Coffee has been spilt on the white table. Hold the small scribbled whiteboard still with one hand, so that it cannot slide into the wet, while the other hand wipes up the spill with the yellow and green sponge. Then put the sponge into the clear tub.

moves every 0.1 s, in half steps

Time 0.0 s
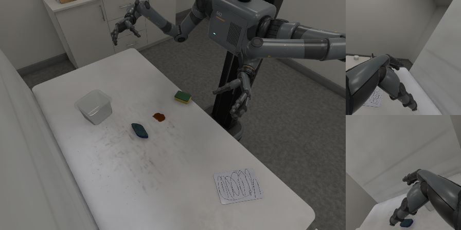C552 R443649489538528412410491458096t517487622i529606624m506607625r482607621e514690571 L548646375420546461458506591096t517513622i529394623m506393625r482393621e661609408

hold
Re497490521
Re494474555
Re490458576
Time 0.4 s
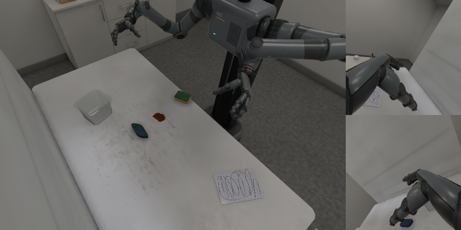C552 R443649489538528412410491458096t517487622i529606623m506607625r482607621e514688577 L548646375420546461458506591096t517513622i529394623m506393625r482393621e661609408

R500498502e491448578
Re489442572
Re488438566
R502500498e489434562
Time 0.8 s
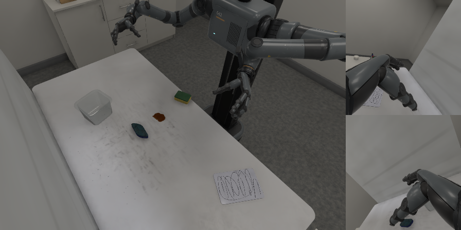C552 R443649489538528412410491458096t517487622i529606623m506607625r482607621e511676592 L548646375420546461458506591096t517513622i529394623m506393625r482393621e661609408

Re490430556
Re488428548
Re489428541
R510508498501498504500t500501500r500497500e495442532 L505508495500500498500t500496501i500504501m500505500r500505500
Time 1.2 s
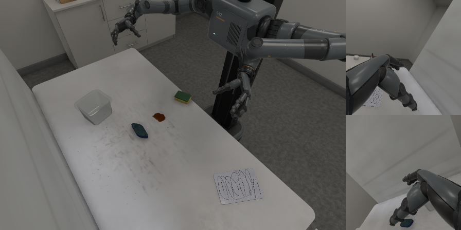C552 R443649489538528412410491458096t517487622i529606623m506607625r482607621e509661603 L548646375420546461458506591096t517513622i529394624m506393625r482393621e661609408

R530524495506494509500t500506502i500497501m500498500e507472521 L512528481500504492500t500490502i499510501m500511500r501511500e515520505
R555542490511490512500t500501500i500499500r500499500e520494516 L523554466501506485500t500490501i499511501m500512500r501512500e527538510
R579558485515486519500t500501500i500498501m500497500r500499500e526502517 L533576454502508481500t500488500i499512500m500512500r501512500e534554515
R592570482517484523500t500499500e529498520 L537590447503510479500t500489500i499511500m500512500r501512500e535556519
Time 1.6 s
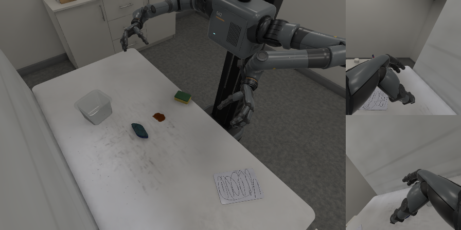C552 R456660487541540418415485450096t517490623i529604624m506604625r482604621e512657607 L554659367425555465464510593073t517499624i528409625m506408625r483409621e666616410

R596574481517482523500m500499500e527492519 L537594445503512477500t500488500i499511500m500512500r501512500e525550519
R595576483518482525500 L537594445501510477500t500495500i500501500m500501500r501506500e521538514
R593578484518482525500r500501500 L535596445501510477500t500485500i500506500m500503500r500504500e507524505
R592578482519482522500 L535598447503510477500t500497500i500504500m500504500r500503500
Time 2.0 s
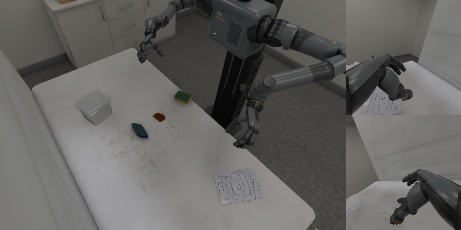C552 R477677484542558430425478437096t517490623i529603624m506604625r482604621e517654611 L562680356432568471473514595052t517486624i527417625m506415625r484418621e669624413

R592578480519482522500 L535598447503510477500t500498500
R582572482517486521500e486476501 L532590450502510479500t500494499i500504499
R570562484512488518500e467454497 L526578459500508482500t501482497i499509499m500504499
R561554489512488516500e472472494 L523564466501506485500t500502500i500499500m500501500
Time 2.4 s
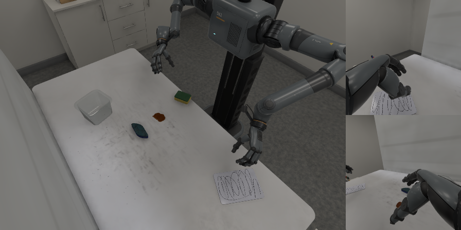C552 R493692481540571442436476427096t517490623i529603624m506604625r482604621e514649612 L568699346441577477482516597036t517475622i526425624m506421624r484420621e664621408

R559554491512488516500e492514490 L523564466501504485500i500497501
R571568488512486518500e513554487 L528578459500506484500
R580582484515486519500e531582481 L529594455502508481500i500499500
R582588482515486521500 L527604457502508481500
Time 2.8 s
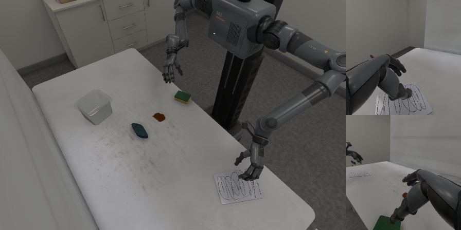C552 R509708478535581453447476419096t517490623i529603624m506604625r482604621e517659609 L574717338450584480489517598049t517486624i527420625m506420625r484420621e661629405

R572590484515486519500 L524604462502506483500
R555582490511490514500 L517590474501506487500
R536570494508492508500 L511572483500504492500e495576513
R518554498 L507552492e503576524
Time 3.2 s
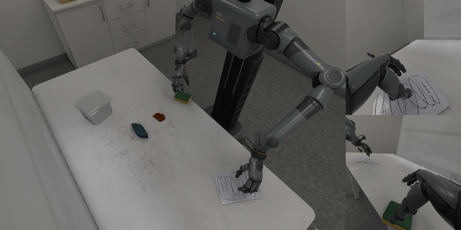C552 R520724476530587462455478413096t517490623i529603624m506604625r482604621e525673604 L578735332456588483495516599049t517487624i527420625m506420625r484420621e658645405

R506538501 L506538499e506562525
R502520502500500500500 L502518500
hold
hold
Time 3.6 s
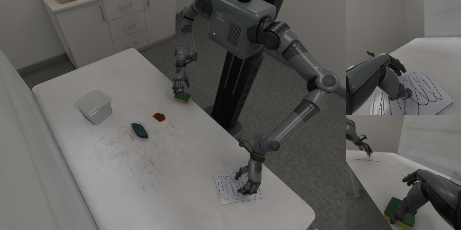C552 R520728476530588462455478413096t517490623i529603624m506604625r482604621e526675603 L578739332456588483494516598049t517487624i527420625m506420625r484420621e659653408

hold
L500504500
L500514500
L500524500
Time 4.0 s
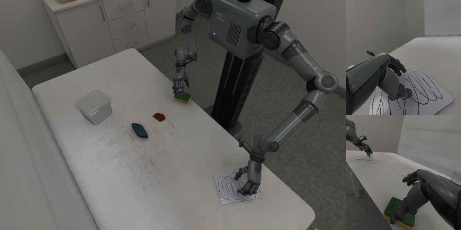C552 R520728477530588462455478413096t517490623i529603624m506604625r482604621e526675603 L578741332457588483494516598049t517487624i527420625m506420625r484420621e659654408

L500528500
L500526500
L500518502
L500508500
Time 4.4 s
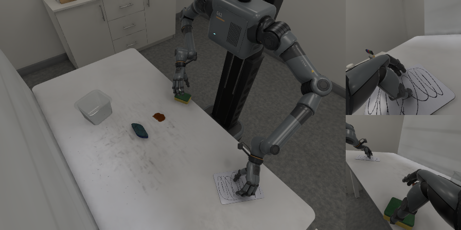C552 R520728477530587462455478413096t517490623i529603624m506604625r482604621e526675603 L578745332456588483494516598049t518486624i527420625m506420625r484420621e658662412

L502508500
L500508500t499501500
Lt498501500
hold
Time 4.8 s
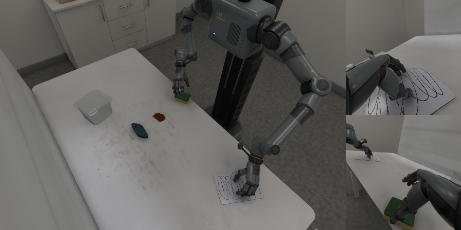C552 R520728477530587462455477413096t517490623i529603624m506604625r482604621e526675603 L578745332456588483494516598049t518486623i527420625m506420625r484420621e658662412

hold
R498514500 Le501518514
R497528503
R497542503 Lt498501500
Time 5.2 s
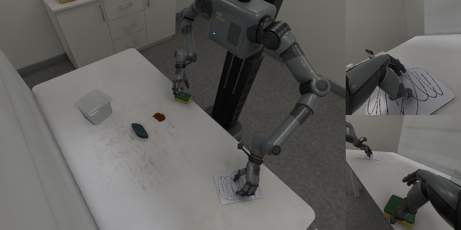C552 R520732477530587462455477413096t517490623i529603624m506604625r482604621e527676602 L578745332456588483494516598049t518486623i527420625m506420625r484420621e658664413

R496552501
R498552500
R500542500 Lt497502500
R500530498
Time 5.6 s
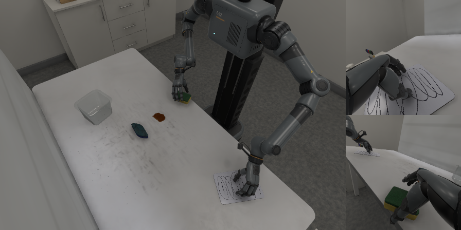C552 R520742478530587462455477413096t517490623i529603624m506604625r482604621e529679600 L578745332456588483494516598049t517486623i527420625m506420625r484420621e658664413

R500520498 L502506502
R500510498
L502508500
R500500500
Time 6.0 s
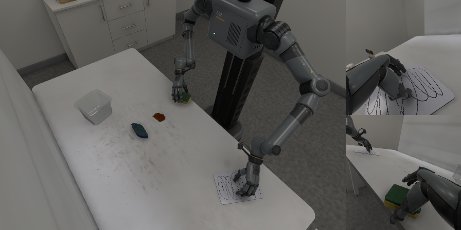C552 R519744477530587462455477413096t517490623i529603624m506604625r482604621e529680600 L578745332456588483494516598049t517486623i527420625m506420625r484420621e658664413

hold
Rt500506501i500496500m500497500r500498500 L502506500t497502501
Rt500511501i499491500m500492500r501492500
Rt500514500i499488500m500488500r501488500 L502508502t497503500
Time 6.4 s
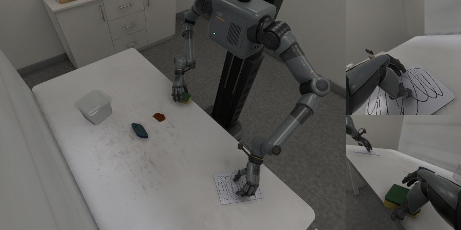C552 R519744477530587462455477413082t517498624i528596625m506598625r483599621e529680600 L578744332456588483494516598049t517486624i527420625m506420625r484420621e658664413

Rt500511500i499488500m500488500r501489500
Rt500510500i499488500m500488500r501489500 L502508502
Rt500512500i499488500m500488500r501488500
Rt500512500i499489500m500488500r501488500
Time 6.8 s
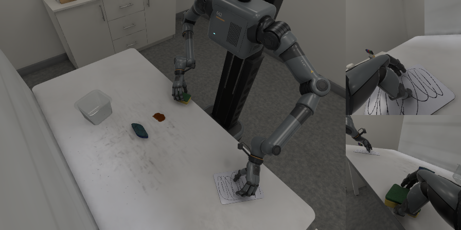C552 R519744477530587462455477413056t517510624i527582625m506583625r484584621e529680600 L578745332456588483494516598049t517486624i527420625m506420625r484420621e658664413

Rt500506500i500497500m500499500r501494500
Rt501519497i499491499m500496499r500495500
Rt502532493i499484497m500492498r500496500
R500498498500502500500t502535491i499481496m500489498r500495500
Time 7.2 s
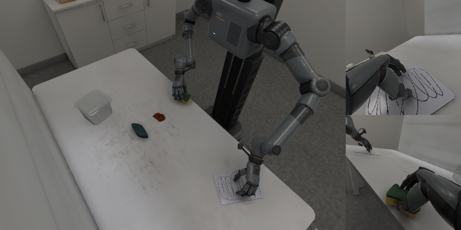C552 R519744477530587462455477414033t518526622i526573624m506578624r485579621e529680600 L578745332456588483494516598050t517487624i527420625m506420625r484420621e658664413

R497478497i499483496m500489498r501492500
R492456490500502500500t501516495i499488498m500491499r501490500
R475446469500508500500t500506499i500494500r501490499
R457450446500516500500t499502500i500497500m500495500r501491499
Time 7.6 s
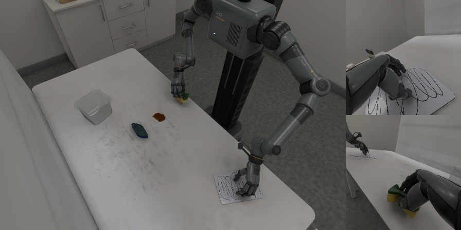C552 R516735473528587460451477416022t519531622i525567624m506573624r485572622e529680599 L578744332456588483494516598050t516487624i527420625m506420625r484420621e658664413

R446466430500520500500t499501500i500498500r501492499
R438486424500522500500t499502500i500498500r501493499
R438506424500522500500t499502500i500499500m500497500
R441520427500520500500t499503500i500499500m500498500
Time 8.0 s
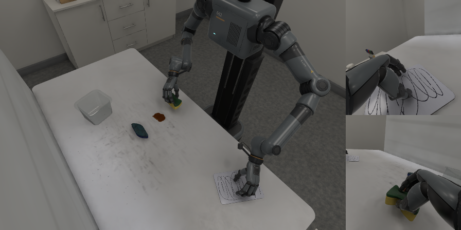C552 R503733457522587457439478424031t518523624i525569625m506571625r486568621e529691585 L578744332456588483494516598050t516487624i527420625m506420625r484420621e658664413

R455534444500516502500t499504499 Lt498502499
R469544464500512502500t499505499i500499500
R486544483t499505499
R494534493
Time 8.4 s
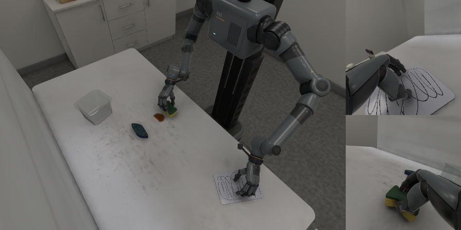C552 R497742450519588456434478428035t517519624i526570625m506572625r486568621e532697573 L578745332456588483494516598050t517487623i527420625m506420625r484420621e658664413

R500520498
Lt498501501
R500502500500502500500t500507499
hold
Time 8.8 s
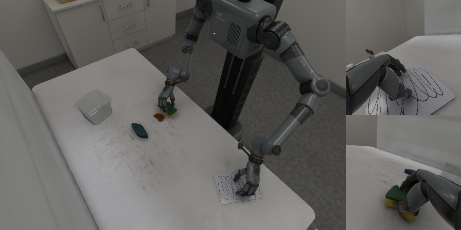C552 R497743450518587455433477429036t517518624i526570625m506572625r486568621e533697573 L578745332456588483494516598050t517487624i527420625m506420625r484420621e658664413

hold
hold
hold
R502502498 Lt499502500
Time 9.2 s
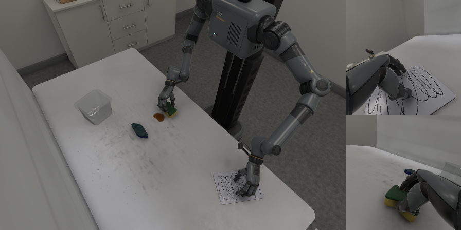C552 R497743450518587455433477429036t518518624i526570625m506572625r486568621e533697573 L578745332456588483494516598049t517486624i527420625m506420625r484420621e658664413

hold
Ri500498500
hold
Rt499507499
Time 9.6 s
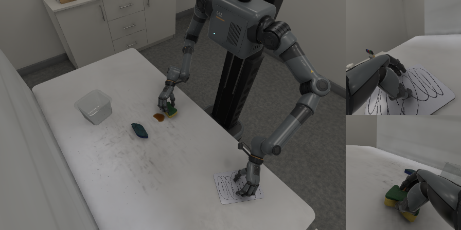C552 R497743450518588455433477429037t518518624i526571625m506572625r486568621e533697572 L578745332456588483494516598049t517487624i527420625m506420625r484420621e658664413

hold
R494502493
R486504485
R473504471
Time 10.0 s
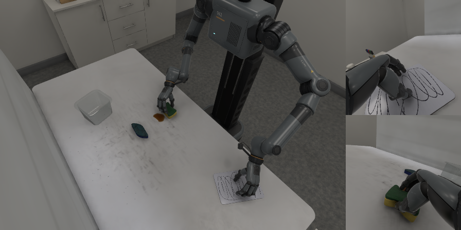C552 R495743448518588455433477429037t518518624i526571625m506572625r486568621e532697571 L578745332456588483494516598049t517487624i527420625m506420625r484420621e658664413

R462502459m500499500 Lt498502500
R457502452
R454504451
R454504451
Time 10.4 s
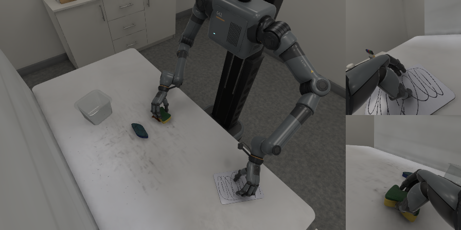C552 R486744438518587455433477429038t517518624i526571625m506572625r486568621e524697561 L578745332456588483494516598049t517487624i527420625m506420625r484420621e658664413

R454502451
R455502465i500497499
R458504487500500500500
R476504513
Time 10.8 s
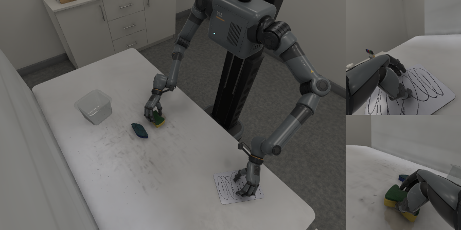C552 R477744433518588455433477429038t517518624i526571625m506572625r486568621e517695553 L578745332456588483494516599050t517487624i527420625m506420625r484420621e658663413

R510504537
R535504548r500499500
R546504551
R546504549
